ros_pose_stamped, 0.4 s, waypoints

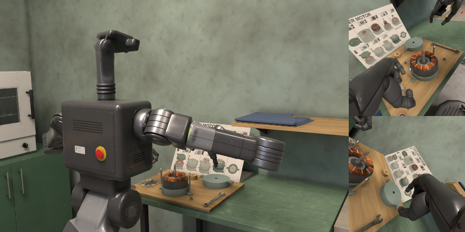R 451 -174 177, 43 5 -90, 66 67 35, 28, tips 15 17 124, 15 76 125, 7 43 74, -10 41 66, -21 39 60. L 361 121 133, -15 -38 -91, -91 42 -3, 27, tips 16 -18 106, 16 -76 108, 6 -44 74, -10 -40 66, -22 -39 60. Base. Camera -832 -853 595, 82 56 -15, 56 -83 -2
right_pose: {position: {x: 0.4509, y: -0.1745, z: 0.1775}, orientation: {x: 0.393, y: 0.893, z: 0.114, w: 0.190}}
right_gripper: {position: 0.0276}
right_thumb: {thumb_x: 0.0152, thumb_y: 0.0170, thumb_z: 0.1241}
right_index: {index_x: 0.0153, index_y: 0.0760, index_z: 0.1252}
right_middle: {middle_x: 0.0065, middle_y: 0.0433, middle_z: 0.0742}
right_ring: {ring_x: -0.0099, ring_y: 0.0406, ring_z: 0.0662}
right_little: {little_x: -0.0213, little_y: 0.0385, little_z: 0.0596}
left_pose: {position: {x: 0.3607, y: 0.1210, z: 0.1330}, orientation: {x: 0.523, y: -0.827, z: 0.122, w: 0.167}}
left_gripper: {position: 0.0270}
left_thumb: {thumb_x: 0.0163, thumb_y: -0.0178, thumb_z: 0.1064}
left_index: {index_x: 0.0165, index_y: -0.0760, index_z: 0.1077}
left_middle: {middle_x: 0.0064, middle_y: -0.0436, middle_z: 0.0738}
left_ring: {ring_x: -0.0098, ring_y: -0.0401, ring_z: 0.0661}
left_little: {little_x: -0.0217, little_y: -0.0391, little_z: 0.0595}
base: {forward: 0.0000, left: 0.0000, turn_left: 0.000}

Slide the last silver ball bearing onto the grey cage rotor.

right_pose: {position: {x: 0.4508, y: -0.1744, z: 0.1776}, orientation: {x: 0.393, y: 0.893, z: 0.113, w: 0.190}}
right_index: {index_x: 0.0153, index_y: 0.0763, index_z: 0.1251}
right_middle: {middle_x: 0.0066, middle_y: 0.0432, middle_z: 0.0736}
right_ring: {ring_x: -0.0100, ring_y: 0.0407, ring_z: 0.0658}
right_little: {little_x: -0.0213, little_y: 0.0390, little_z: 0.0590}
left_pose: {position: {x: 0.3320, y: 0.2013, z: 0.0518}, orientation: {x: 0.420, y: -0.891, z: 0.072, w: 0.158}}
left_gripper: {position: 0.0272}
left_thumb: {thumb_x: 0.0162, thumb_y: -0.0179, thumb_z: 0.1063}
left_middle: {middle_x: 0.0064, middle_y: -0.0437, middle_z: 0.0736}
left_ring: {ring_x: -0.0098, ring_y: -0.0401, ring_z: 0.0659}
left_little: {little_x: -0.0215, little_y: -0.0391, little_z: 0.0596}
